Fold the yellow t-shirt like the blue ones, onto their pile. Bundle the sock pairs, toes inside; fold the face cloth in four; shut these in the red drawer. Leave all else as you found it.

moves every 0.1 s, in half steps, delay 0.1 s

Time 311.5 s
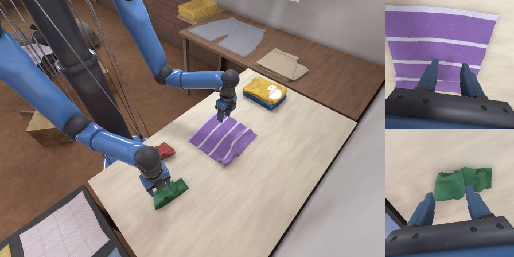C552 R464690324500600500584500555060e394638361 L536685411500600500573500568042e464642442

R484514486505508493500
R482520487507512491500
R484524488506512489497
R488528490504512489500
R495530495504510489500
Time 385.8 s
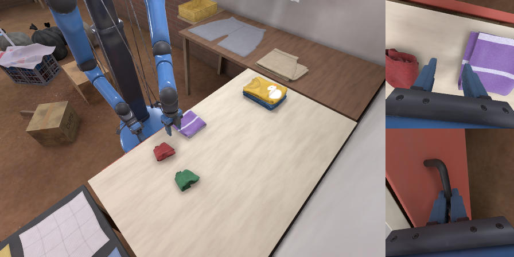C552 R429735407549571449451571551012e352655488 L473698402500600500573500569050e460635481

R481500519504502501500
R472500529505502503500
R467500535507502503500
R463500538507500503500
R462500540507500505500
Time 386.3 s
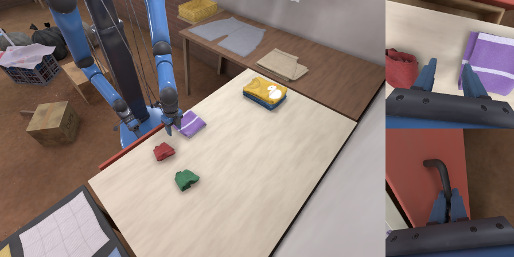C552 R423735414547573450449568552012e348653492 L473698402500600500573500569050e460635481

R460500543509502507500
R462500540509502507500
R462500540511500506500
R462500540511500508500
R462500540509502509500
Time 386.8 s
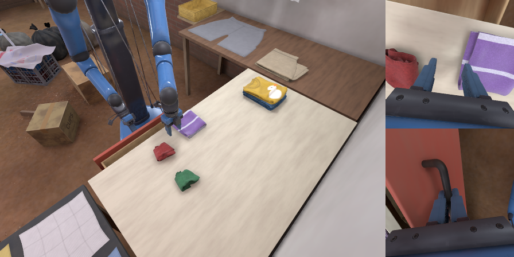C552 R412735425542579456445561557012e341648500 L473698402500600500573500569050e460635481

R462500540509502507500
R462500542511502506500
R460500543511502508500
R462500542511502508500
R465500538511502506500
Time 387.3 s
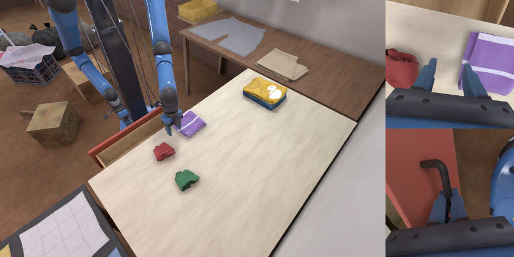C552 R402736436535585462440552561012e334643505 L473698402500600500573500569050e460635481

R471500533511502506500
R479500523
R488500514504502501500
hold
hold
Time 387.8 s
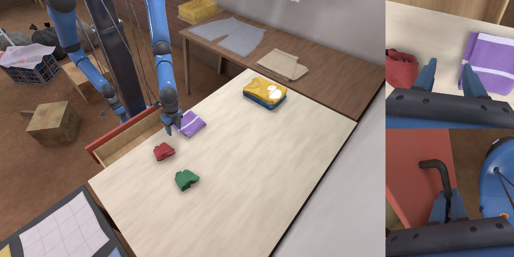C552 R396736442531589466438546564012e330639508 L473698402500600500573500569050e460635481

hold
R500500502504502499514
hold
R500500502502502500500
hold
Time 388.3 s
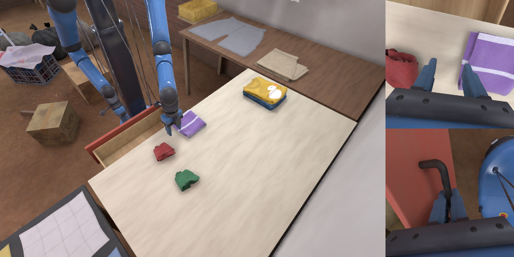C552 R396736442531589467438546564012e331639509 L473698402500600500573500569050e460635481

hold
hold
hold
hold
R498496502 L502498502
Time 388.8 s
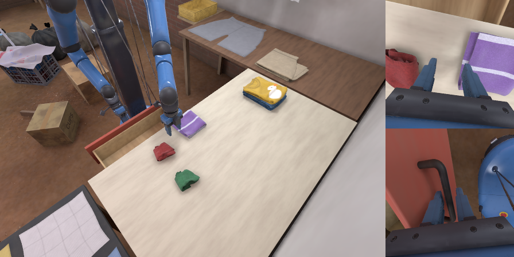C552 R396736443531589467439545565026e330639508 L473698402500600500573500569050e460635481

R495490505 L505494503
R491480507502500502503 L507490509498500502500
R488466512505500503500 L515484516497500505500
R490454514507500505507 L521482521497500505500
R495446507509504507500 L526486524497500505500
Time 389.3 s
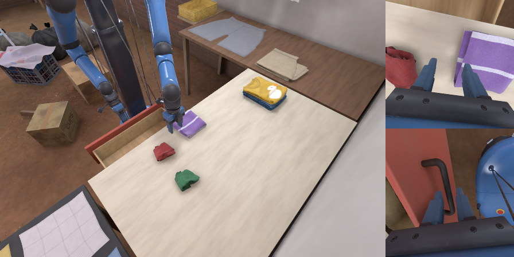C552 R394730445529590469438543566030e329636511 L476696404498600498573503569050e461637483

R500440500511506508507 L526490526495500505500
R507436493514508510500 L526494526495500505500
R511438490514510510507 L528496526497500505500
R512442488514510510500 L528496526497500505500
R514448484513514508508 L528498526495500505500
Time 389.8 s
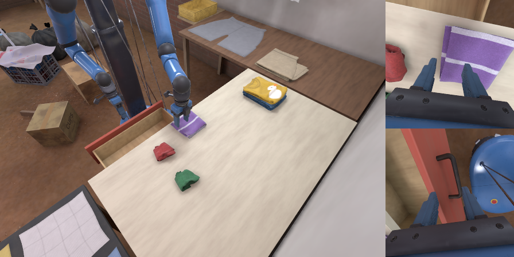C552 R395713444520596478440529575047e327636511 L483693412493600494572509569050e464642491

R520450475513524504500 L528500526495500505500
R526452470513530504509 L529500528495500505500
R531456465513530504500 L528500526495500505500
R534462460512530502507 L526502526495500507500
R536468458510530502500 L526500524497500505500
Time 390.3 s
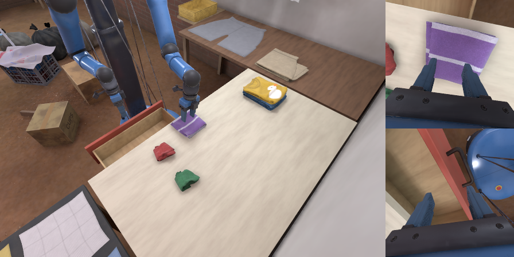C552 R402699436512598487460517590070e338646503 L491693419488599488572517568050e467646498

R538474460509530503505 L524500523497500505500
R538478460508532501500 L524502523497500505500
R540482457506534499505 L521502521497500505497
R542484455506534499500 L519504519497500505500
R542486457506532501503 L519506517496500503496
